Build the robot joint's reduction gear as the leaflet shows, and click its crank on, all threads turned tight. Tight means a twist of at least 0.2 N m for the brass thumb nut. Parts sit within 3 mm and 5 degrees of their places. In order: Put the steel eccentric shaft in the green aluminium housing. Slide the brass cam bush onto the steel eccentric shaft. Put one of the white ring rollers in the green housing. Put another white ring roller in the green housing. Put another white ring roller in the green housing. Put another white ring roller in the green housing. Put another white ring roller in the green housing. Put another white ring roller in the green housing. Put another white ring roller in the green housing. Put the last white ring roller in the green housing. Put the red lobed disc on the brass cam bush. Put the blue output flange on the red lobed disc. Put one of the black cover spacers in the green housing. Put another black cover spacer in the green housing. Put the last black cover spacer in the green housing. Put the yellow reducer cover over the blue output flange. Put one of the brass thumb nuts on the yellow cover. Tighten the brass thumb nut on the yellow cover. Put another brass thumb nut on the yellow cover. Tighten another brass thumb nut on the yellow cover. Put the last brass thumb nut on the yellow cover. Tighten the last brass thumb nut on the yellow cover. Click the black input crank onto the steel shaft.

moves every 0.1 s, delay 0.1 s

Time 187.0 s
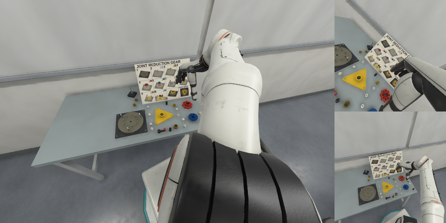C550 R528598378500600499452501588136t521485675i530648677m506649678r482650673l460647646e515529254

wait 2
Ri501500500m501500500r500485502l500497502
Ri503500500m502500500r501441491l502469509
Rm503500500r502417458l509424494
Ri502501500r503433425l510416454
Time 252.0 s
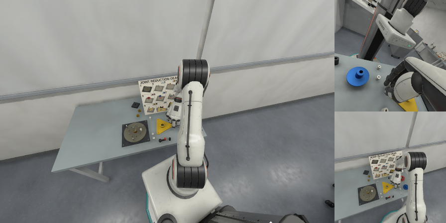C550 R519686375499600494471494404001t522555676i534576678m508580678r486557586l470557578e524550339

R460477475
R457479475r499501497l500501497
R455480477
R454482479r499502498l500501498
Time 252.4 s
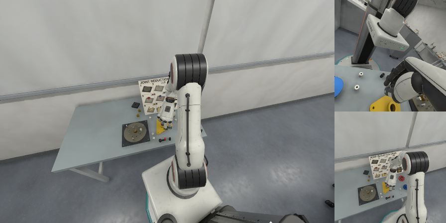C550 R503676365500600495472495404001t522555676i534576678m508580678r486558582l470558574e517541327

R452483481
R451485484
R449486486r500502499
R449488489
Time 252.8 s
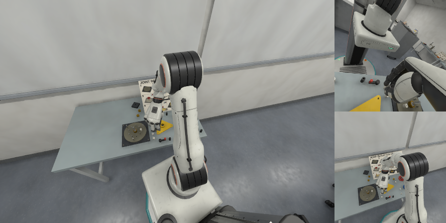C550 R483669357500600495472495404001t522555676i534576678m508580678r486560580l469559572e510537319

R448490491
R448493494498500502500
R447496497t499508497
R447500500
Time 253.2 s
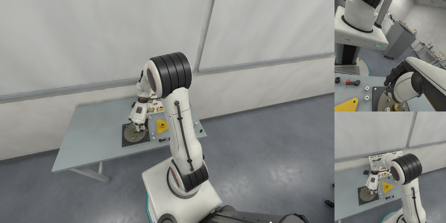C550 R457664352500600494472494404001t522555676i534576678m508580678r486561580l469559572e500539318

R448506503
R451514505500501502500
R457523507
R468529506
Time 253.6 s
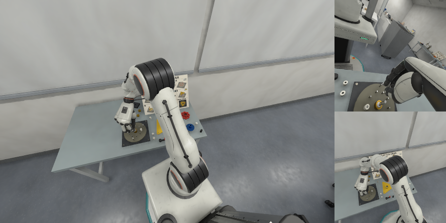C550 R438667353500600493472493404001t521555676i534576678m508580678r486561580l469559572e491545322

R482532504
R493524502
R498511501
hold
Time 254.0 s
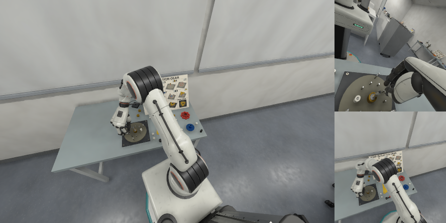C550 R429680355500600492472493404001t521555676i534576678m508580678r486561580l469559572e484554328

hold
hold
R502502501
R503503502t500508498m500494497
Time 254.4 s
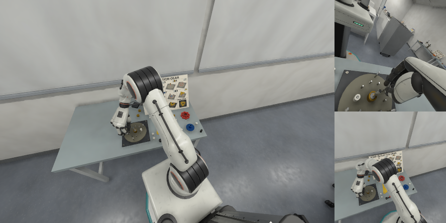C550 R428680355499600493471493404001t521555676i534576678m508580678r486561580l469559572e484554329

R503503501
hold
R501503499
R501505500t500505498i499497499m500496498
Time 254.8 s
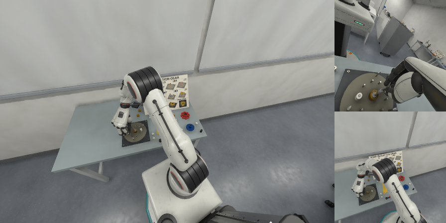C550 R429681356499600493471493404002t521555676i534575678m509579677r486561580l469559572e484554329

R501504500
hold
hold
R500506499
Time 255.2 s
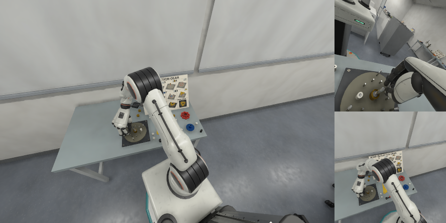C550 R429683356499600493471493404002t521554676i534576678m509579677r486561580l469559572e483555330

R501512500
R501510500t499507499
hold
Rt499507498i499496499
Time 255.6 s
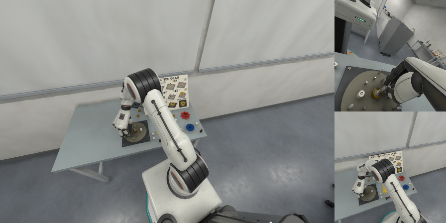C550 R429687356499600493471493404002t521554676i534576678m509579677r486561580l469559572e482557331

Rt500508497m500495498
Rt500506498i499497499m500496498
Rt500502500i499499500m500499500
Rt500499501i500501500m500501500
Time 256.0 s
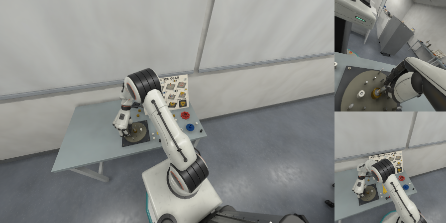C550 R429687356499600493471493404002t521555676i534576678m509580678r486561580l469559572e482557331

Rt500499500i500501500
Rt500498500i500502500m500502500
Rt500497500i500503500m500503500
Rt500494500i500508500m500506500r500499502l500499502
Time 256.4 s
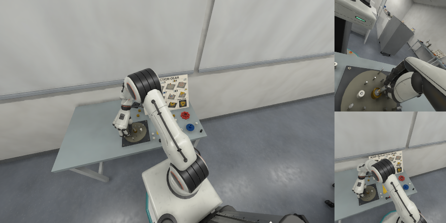C550 R429687356499600493471493404006t521553677i535577679m509581678r486561580l469559572e482557331

Rt500493500i500512499m500509500r500500505
Ri499508499m500505500r500498505l501498507
Rt500498500i499503500m501500500r500497509l501499505
R501497499m500498500l502497505
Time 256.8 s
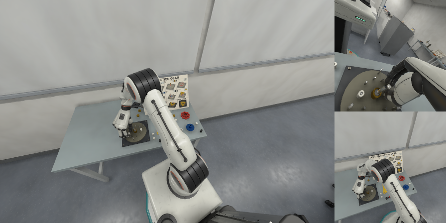C550 R429687356498600493471493404023t521545677i534589678m509590678r486559585l469557577e482557331

R501487500i500499500r500499507l501498504
R502475502500501500500r500500503l501499504
R507465509500503500500r500500502
R513462518500505500500l500500502
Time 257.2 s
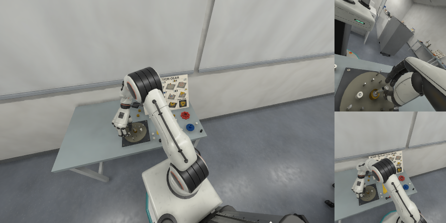C550 R429682356498600493471493405022t521545677i534588678m509588678r486557593l470555582e484554329

R522468529500506500500l500501502
R531479535499505500500
R539490535499505500500
R544500530500505500500
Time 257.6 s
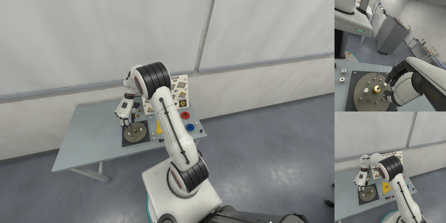C550 R437668368497600494464493407021t521545677i534588678m509588678r486557593l470556585e492550330

R548506523500505499500
R550510518500505499500
R552513512501504499500
R551514508501504499500
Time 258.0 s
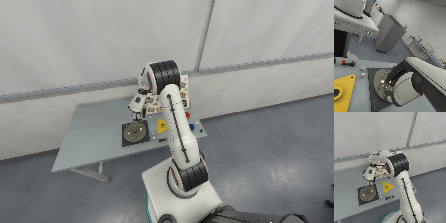C550 R457670378496600493457492410021t521545677i534588678m509588678r486557593l470556585e501551335

R552514505501504499500
R553514504501504499500
R553513503501504499500
R553512503500504499500
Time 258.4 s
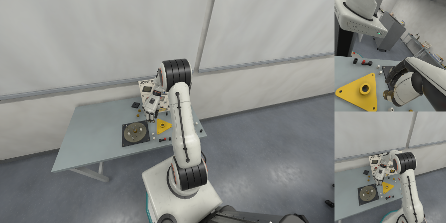C550 R478676382496600494451493413021t521545677i534588678m509588678r486557593l470556585e510550337

R552511505500504499500
R552509508500504499500
R551507512501504498500
R546504515501504498500
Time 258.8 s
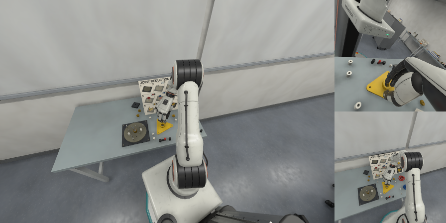C550 R501681385495600494446492416021t521545677i534588678m509588678r486557593l470556585e521552340

R538502516500504499500
R530501516500503499500
R516500510
hold
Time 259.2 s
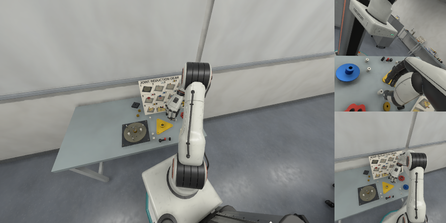C550 R518683392495600494441492420021t521545677i534588678m509588678r486557593l470556585e529557344

hold
R499499499501500499500
hold
R500500499
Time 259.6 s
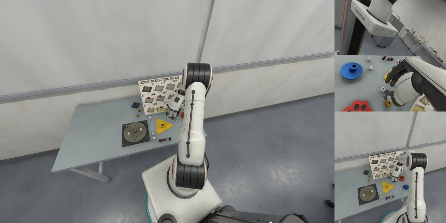C550 R519683393496600494440493420021t521545677i534588678m509588678r486557593l470556585e529557345

R501506498
R502512497
R502514497
R501513497
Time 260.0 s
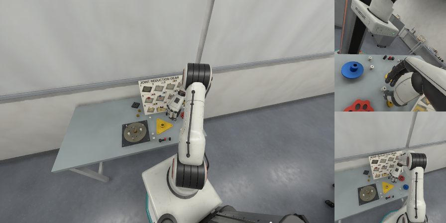C550 R519686392496600494440493420021t521545677i534588678m509588678r486557593l470556585e530558345

R501510497501500499500
R501507498
R500503499
hold
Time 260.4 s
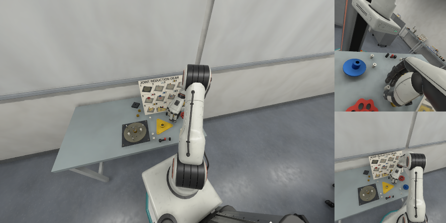C550 R520691391497600495440494420021t521545677i534588678m509588678r486557593l470556585e530560347

hold
hold
R500500499
hold
R499500499
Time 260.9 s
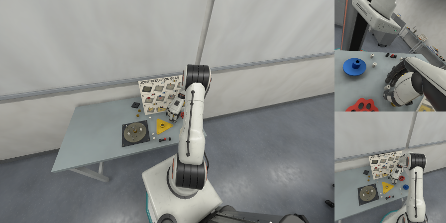C550 R520691392497600495440494420021t521545677i534588678m509588678r486557593l470556585e530560347

hold
hold
hold
Rt500506500i500496500m500495500
hold
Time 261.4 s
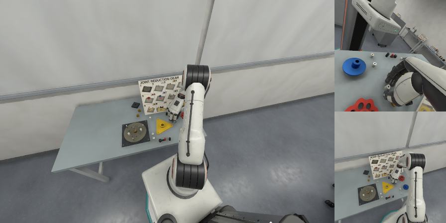C550 R520691392497600495440494420019t521546677i534587678m509587678r486557593l470556585e530560347

Rt500506500i500495500m500495500
Rt500506500i500495500m500495500
Rt500505500i500495500m500495500
Rt500501500i500499500m500495500
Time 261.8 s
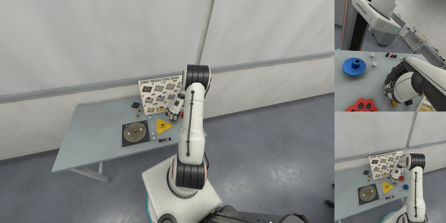C550 R520691392497600495440494420006t521553677i534581678m509580678r486557593l470556585e530560347

Rt501503499i500499500m500499500
Rt501507498i499497499m500499499r500500499l500500498
Rt501510497i499496498m500498498r500500496l501500496
Rr500500496
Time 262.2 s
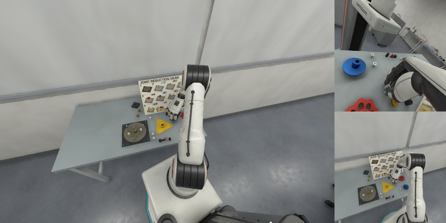C550 R520691392497600495440494420004t521555677i534581678m509579678r486557592l470556583e530560347

R499495498i499495499m500496499r500500496l501501496
R496486496500501500500r500500496l501501496
R487478493500502500500m500496498r500500496
R475475488500502501500i499495498r500501496l500501497
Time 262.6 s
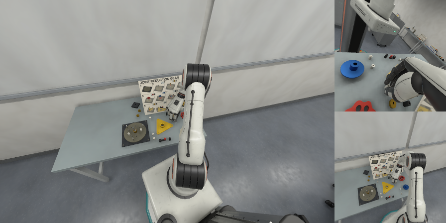C550 R517686390497600495439494421003t521555677i534580679m509579678r486557586l470557578e528556344

R466476482500502501500t501509498r500501496l500501497
R460477480499502500500t501510497i499495498m500496498r499501496l500501497
R458478479499502500500t501511496r499501497l500501497
R456480479499503501500m499495498r499502498
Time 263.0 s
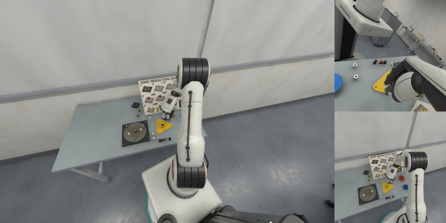C550 R503677384497600496437495422003t521555677i534580678m509579678r486558582l470558575e523549337

R457481478i499494498r500502498l500501498
R456483478499502501500
R455485478499502501500t502510497r500502499
R455486477499502502500
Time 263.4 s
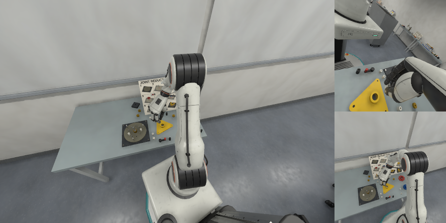C550 R482669373498600496434495425000t520557676i535580678m508576677r486560580l469559572e515541326

R455488477499503502500i498493498m501499500
R454490477
R454492477499502502500
R454495477499503502500
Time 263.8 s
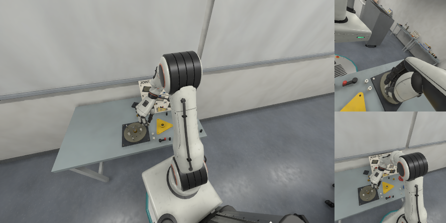C550 R462665364497600495432494427000t520557676i535581679m509576677r486561580l469559572e509537319

R454500478
R454506478500502501500
R458514479500503502500
R464524482499503502500
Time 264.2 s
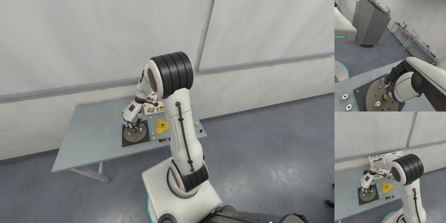C550 R445666355497600495430495429000t520557676i535581679m509576677r486561580l469559572e504537316

R474530487499503502500t503508498
R486531493
R495523497
R499510499
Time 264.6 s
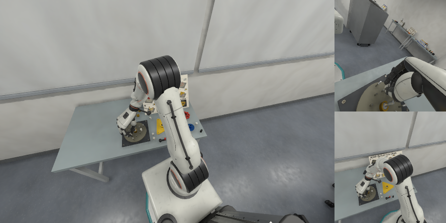C550 R435680350496600494428493431000t521557676i535581679m509576677r486561580l469559572e496542321

hold
hold
R501500500
R502501500
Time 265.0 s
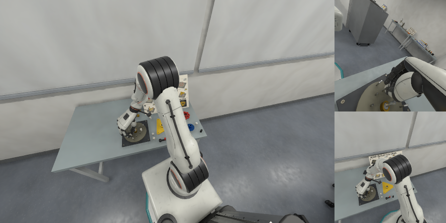C550 R435680351495600495428493431000t521557676i535581679m509576677r486561580l469559572e496542321

R503501501
R503501501501500501500
R502501500
R501502499
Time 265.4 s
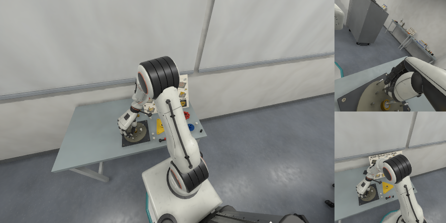C550 R436681351494600495428493431000t521557676i535581679m509576677r486561580l469559572e496542321

R500505499
R500505499
R501502499
Rt503507498i497491497
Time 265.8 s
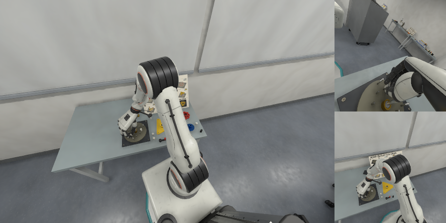C550 R435682351494600495428493431000t521557676i535581679m509576677r486561580l469559572e496543322

hold
hold
R501497499
R501494499
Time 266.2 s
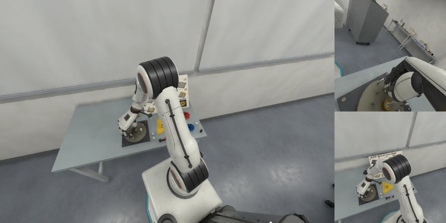C550 R435682351494600495428493431000t521557676i534581679m509576677r486561580l469559572e496543322

R501495499
R501497500m500501500
hold
hold
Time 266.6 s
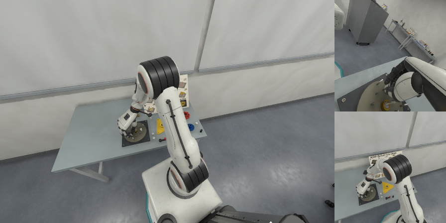C550 R435681351494600495428493431000t521557676i534581679m509576677r486561580l469559572e496542321

R501499499
hold
hold
R502498499
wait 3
R501500500499500499500
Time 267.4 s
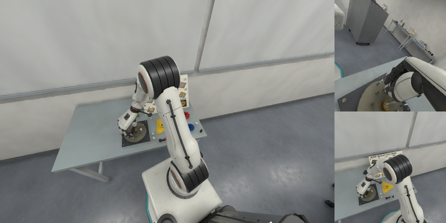C550 R436680351494600495428493431000t521557676i534581679m509576677r486561580l469559572e496542321

R501502500
R501505500
R501506499
hold
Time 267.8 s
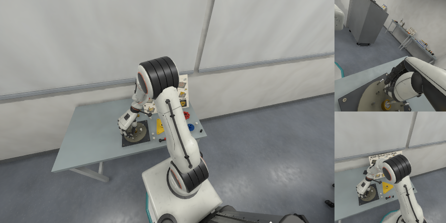C550 R436682351496600494428493431000t521557676i534581679m509576677r486561580l469559572e496543323

hold
R501499500
hold
hold
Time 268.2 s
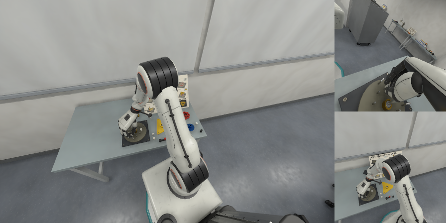C550 R436683351495600494427493432001t521557676i534581679m509576677r486561580l469559572e495543323

hold
R501507499
R501513499
R501509499
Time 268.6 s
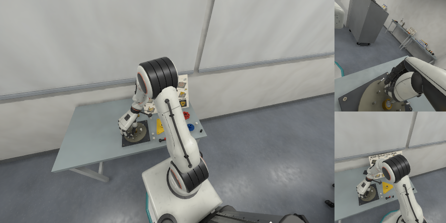C550 R436684351495600495427493432001t521557676i534581679m509576677r486561580l469559572e495544323

R501502499t502508498m500502501
hold
hold
Rt501504499i499496499m500501501
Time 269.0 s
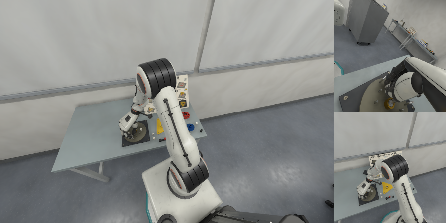C550 R436686351495600494427493432001t521556677i534581679m508576677r486561580l469559572e494545325

Rt501500500i500501500m500499500
Rt500499500m500501500
Rt500498500i500501500m500502500
Rt500498500i500502500m500504500
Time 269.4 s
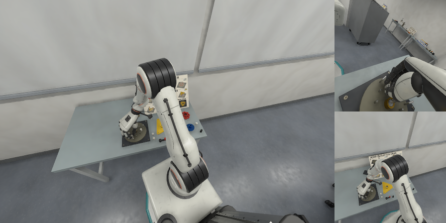C550 R436686351495600494427493432003t520555677i534582679m508576677r486561580l469559572e494545325

Rt501497499i500503499m500504500
Rt501493500i499506499m501510501r500499502l501498504
Ri499504500m501510501r500497509l500498504
Ri500501500m501506501r500499507l501497508
